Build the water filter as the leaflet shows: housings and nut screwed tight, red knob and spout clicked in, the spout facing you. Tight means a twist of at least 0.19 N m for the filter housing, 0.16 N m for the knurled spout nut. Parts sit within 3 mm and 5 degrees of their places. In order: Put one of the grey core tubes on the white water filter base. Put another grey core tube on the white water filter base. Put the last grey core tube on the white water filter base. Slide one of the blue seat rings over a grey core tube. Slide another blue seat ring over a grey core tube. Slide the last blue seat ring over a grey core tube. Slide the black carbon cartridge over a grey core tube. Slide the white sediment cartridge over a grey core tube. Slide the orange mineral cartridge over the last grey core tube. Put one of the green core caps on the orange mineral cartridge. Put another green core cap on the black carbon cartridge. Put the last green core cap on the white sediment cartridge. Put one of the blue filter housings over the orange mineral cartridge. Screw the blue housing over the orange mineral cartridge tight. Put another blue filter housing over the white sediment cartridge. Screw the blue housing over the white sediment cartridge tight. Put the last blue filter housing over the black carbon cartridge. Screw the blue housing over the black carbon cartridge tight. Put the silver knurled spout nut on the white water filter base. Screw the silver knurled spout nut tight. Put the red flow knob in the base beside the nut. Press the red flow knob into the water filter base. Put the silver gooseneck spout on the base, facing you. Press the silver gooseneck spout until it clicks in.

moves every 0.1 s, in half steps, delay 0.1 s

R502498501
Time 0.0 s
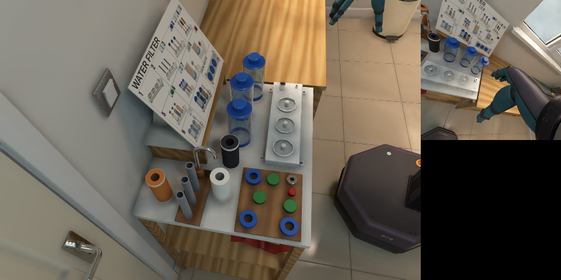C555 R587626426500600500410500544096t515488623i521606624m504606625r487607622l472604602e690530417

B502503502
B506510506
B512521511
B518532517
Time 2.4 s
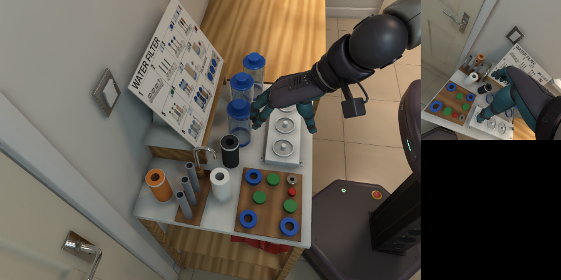C555 R528626344500600500402500519096t515488623i521606624m504606625r487607622l472604602e630530362

hold
E488507
E463521
E436537
E422544
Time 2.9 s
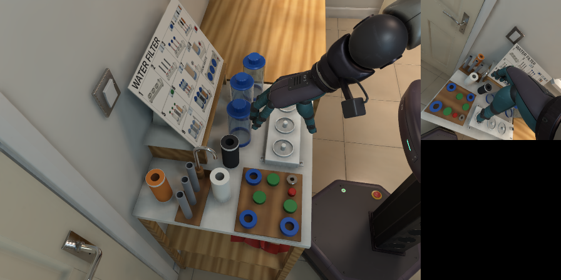C555 R528626344500600500402500519096t515488623i521606624m504606625r487607622l472604602e630530362

E431539
hold
hold
hold
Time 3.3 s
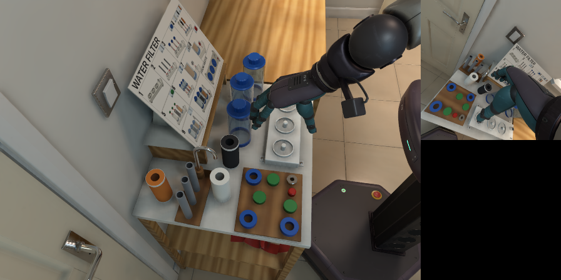C555 R528626344500600500402500519096t515488623i521606624m504606625r487607622l472604602e630530362

hold
hold
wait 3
Ri501500500r500494501l500499500
Ri502500500m501500500r500467498l502482507
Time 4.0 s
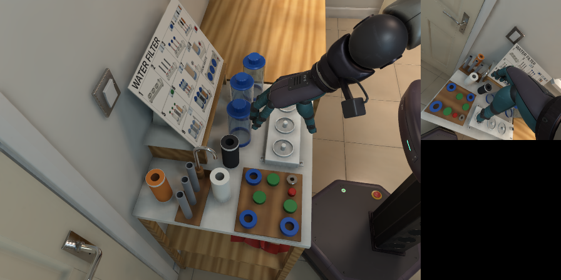C555 R528626344500600500402500519096t515488623i521606624m504606625r487607622l472604602e630530362

Rm502500500r502438474l505451500
Ri502500500m502500500r502444453l507437475
Rr503468451l505454452
Rr502492471l503482460
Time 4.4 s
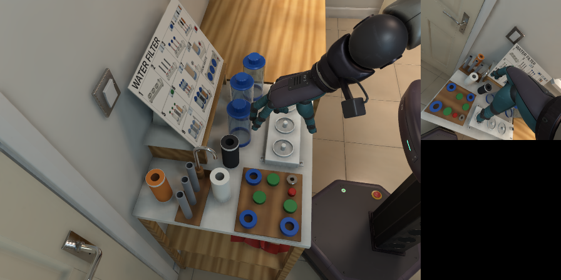C555 R528626344500600500402500519096t515488623i523605624m506606625r490542588l477545593e630530362

Rr500499490l501500479
Rl501500496
R498494501r500500498l501500498
R489482497r500500498l500500498
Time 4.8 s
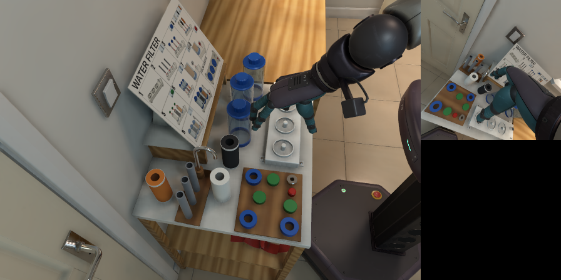C555 R528626344500600500402500519096t515488623i524605624m506606625r490540570l479538562e630530362

R477480495500496500500t500502501i500497501m500499500r500501496l500501498
R466494494500488500500t500509503i500493502m500495501r500500497l500501498
R458514493500482500500t500504501i500495501m500495500r500500498l500501500
R448532490500480500500t500503501m500496500
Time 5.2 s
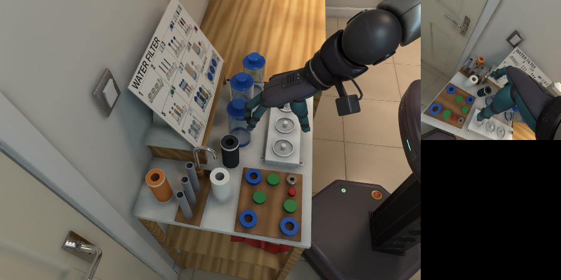C555 R524624343500600500401500516095t515492624i524601626m506604626r490540566l479539559e628530361

R439538489500480500500t500503500i500498500m500496500
R436544485500480500500i499500500m501500500
R434544486499478503500t500512502i500494501m500494500r500501499l500500498
R436544485499478503500t500501500i500498500m500497500r500501500l500499500
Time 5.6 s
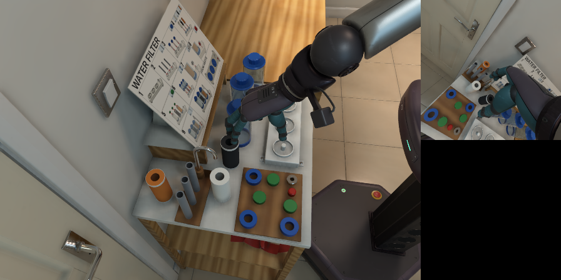C555 R513630340501600501400501504088t515496625i523599626m506600626r490540566l479539560e616532358

R435542488499478503500t500502499i500497499m500496499
R437542487500480500500t500498499i500499499m500496500r500500501l500500501
R435542488498480501500t500505499i500497500m500495500
R437542487498478501500t500503499i500495500m500495500
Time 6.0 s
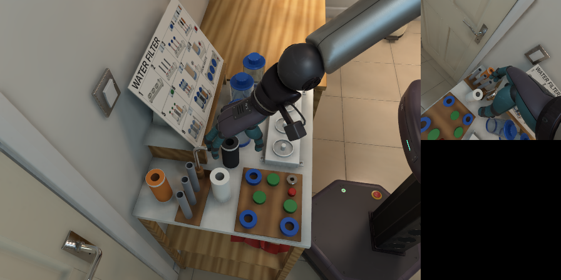C555 R502638337501600501400501491080t515500625i523595625m506594625r490541566l478539560e602536359

R437542487498478501500t500504500m500495500
R436542485501478502500t500504500i500496500m500495500
R436544485501480502500t500505500i500496500m500495500
R436544485499478503500i500495500m500495500
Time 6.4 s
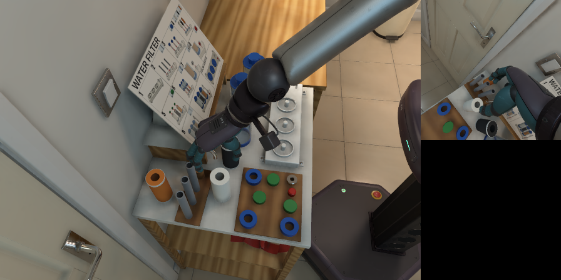C555 R490646335501600500403501478069t515505625i523589626m506588625r490540566l478539560e588542363

R436544485498480501500t500504500m500495500
R435542488498478501500t500504500i500495500m500495500
R434542486500480500500t500504500i500495500m500495500
R436542485501478502500t500504500i500495500m500495500
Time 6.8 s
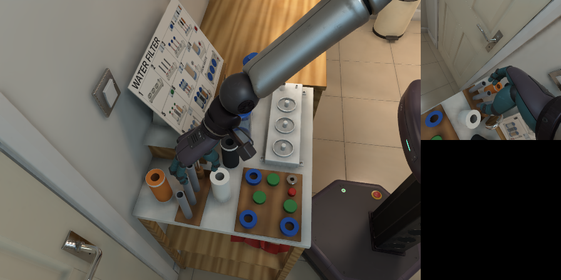C555 R479653332501600500406501465058t515510624i523584625m506582625r490540566l478539560e575552368

R441540486499480503500t500504500i500495500m500495500
R450534489499480503500t500504500i500495500m500495500
R460532494498484501500t500504500i500495500m500496500
R473536496t500504500i500496500
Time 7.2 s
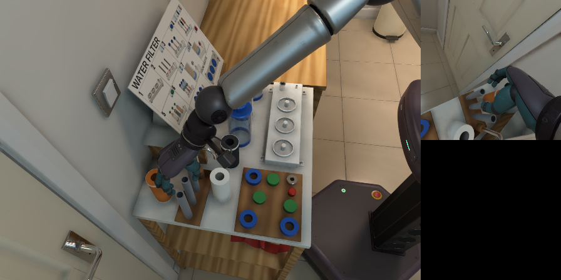C555 R468660329500600500411500454047t515515624i523577626m506576625r490540566l478539560e564563372

R484538497t500501500i500499500
R493526498t500510499i500495499m500495499r500500498l501500498
R497512499t500502500i500499500m501500500r500499500l501500500
Rt500505499i500497499m500498499r500500499l501500499
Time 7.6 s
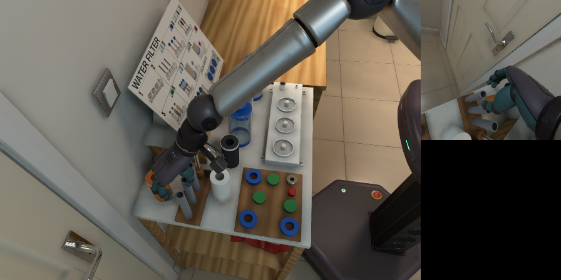C555 R465666329500600500412500452037t515521624i523573625m506572625r490540565l479539559e559570373

Rt500497500i500502500m500502500r500500501l500500501
hold
Rm500502501
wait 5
R506496504
hold
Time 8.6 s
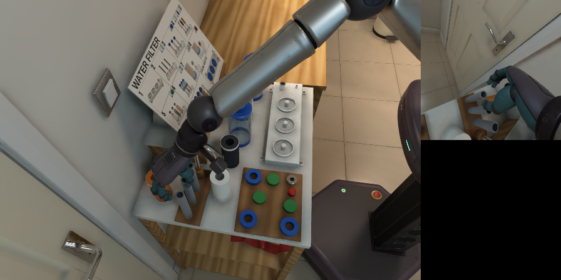C555 R465666329500600500412500452040t515519624i523574625m506575626r490540566l479539560e559571373

hold
hold
hold
R503514501
R503530503i500501500
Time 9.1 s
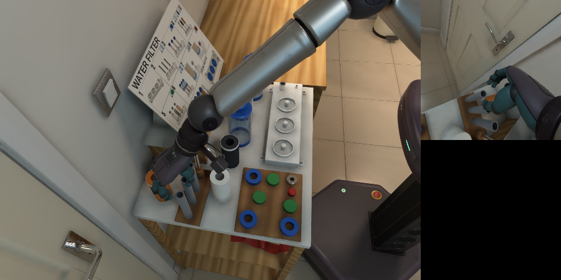C555 R465666329500600500412500452040t515519624i523574625m506575626r490540566l479539560e559570373

R503546503t500505500i500499500m500497499r500500499l500500499
R501552504t500504501i500496501m500496500r499500500l501500500
R503550501501500502500t500509499i500496500m500495499r500500499l500500499
R503542501t500503500m500496500r500500501l500500501
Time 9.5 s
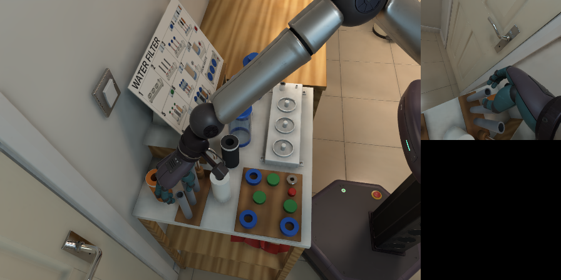C555 R465674329500600500412500452034t515523624i523572626m506572625r490540566l479539559e557574373

R503526501t500504500i500494500m500495500
R503512501500502500500i500496500
R503502501500500500500t500503500i500496500m500496500l501500500
R503498501500498500500t499504500i500495500m500495500
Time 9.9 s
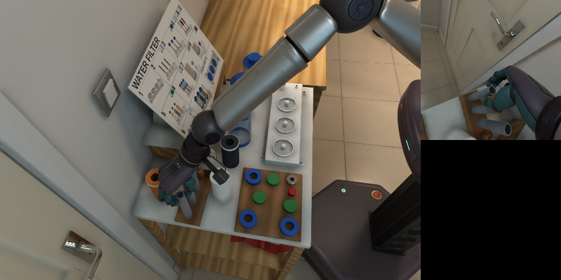C555 R465679329500600500412500452024t516527624i523567625m506566625r490540567l478539560e556577373

Rt499504500m500495500
R501498502500500500500t500504500i500495500m500495500
R503498501t500499500i500495500m500501500
Rt501507498i500497499m500497498r500500499
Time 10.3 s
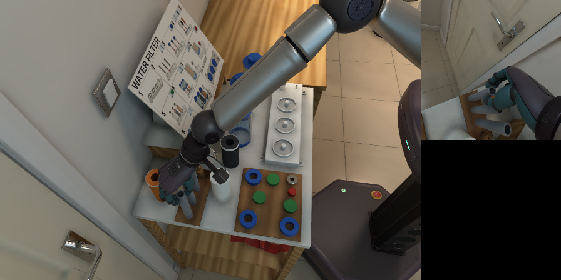C555 R465679329500600500412500452019t515529625i524563626m506562626r490540567l479539560e556577373

Rt502520494i499492497m499491496r500500497l500500498
Rt503526491i498490496m499488495l500500497
Ri498489496r500500497
R503494501i498488496r500500497l501500497
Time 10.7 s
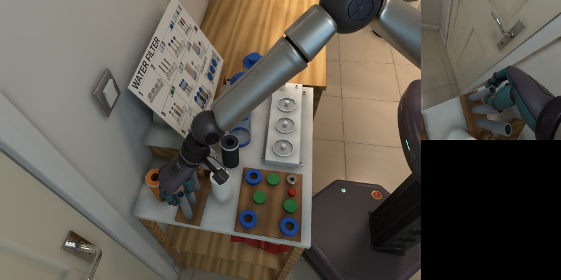C555 R465679329500600500412500452015t515532624i524562625m506562625r490540564l479539558e556577373

R503474501t502523492r500500497
R503446501r500500497l501501498
R503412501r500500497l500500498
R504388501
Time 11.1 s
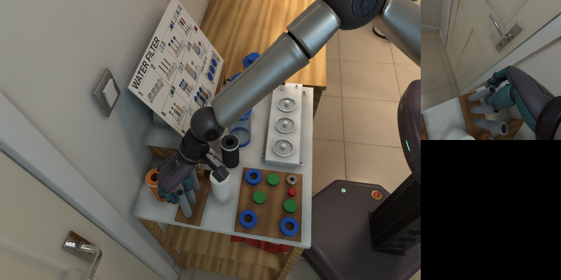C555 R465674329500600500412500452015t515532624i524562625m506562625r490540561l479540555e557575373

R509374501t501523492r500501497l500500498
R516370505
R535378511500502500500
R558390517500504500500r500501498l500501499
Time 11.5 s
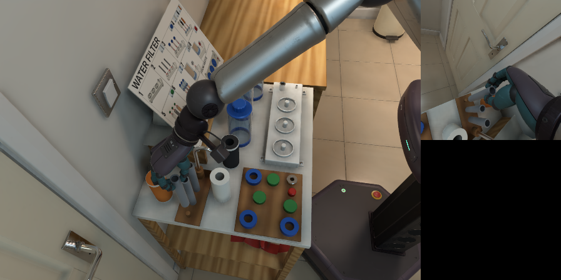C555 R466653329500600500412500452015t515532624i524562625m506562625r490541558l479540553e563565373

R588418524500508500500
R608446527500512500500
R623480533500514500500r499502499l500501499
R626500536499512498500t502526490i497486495m500487495
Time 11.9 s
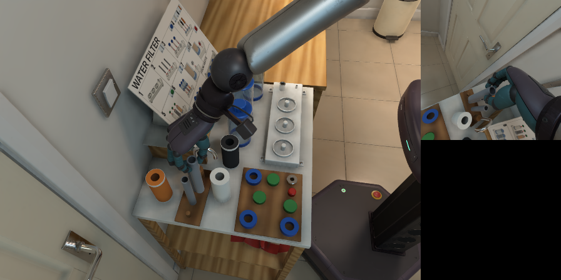C555 R481640333499600500410499456015t515532624i524562625m506562625r490541556l478541552e577550374

R624514543499512498500t503529488i497485494m500486494
R619520553499510498500t503532486i497483494m500484493
R612522566500512500500
R606522577502516499500
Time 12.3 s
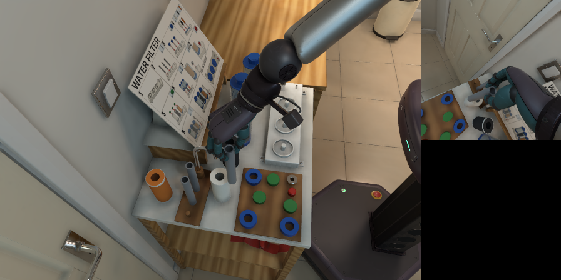C555 R501642340499600500407499463015t515532624i524561625m506562625r490543556l478542551e593540375

R597522588502526499500
R587524596499534498500
R575524606499538498500
R565524613499536498500
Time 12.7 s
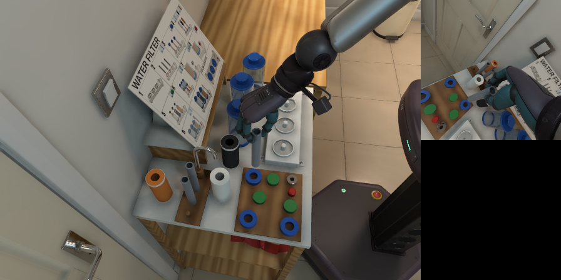C555 R517646355500600500402500478015t514532624i524561626m507562625r490543556l478542551e606535376

R560522617502534499500
R556522618500534500500
R556522618500534500500
R556522618500534500500
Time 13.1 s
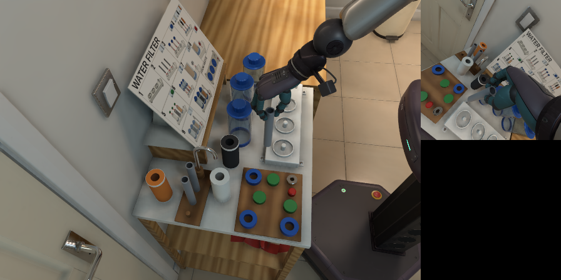C555 R527650375500600500400500499015t514532624i524561626m507562625r490543556l478542551e613533378

R556522618502532499500
R558522618502532499500
R556522616502532499500t505531486i497483493
R556522616500532500500
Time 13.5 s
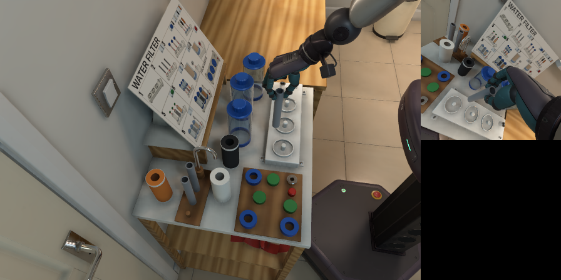C555 R536655395500600500402500518015t514532624i524561626m507562625r490543556l478542551e617534383

R556522618500534500500
R556522618500534500500
R554522613502534499500t503524490i498487495m499487494
R549522602502532499500t502522492i498488496m499488495
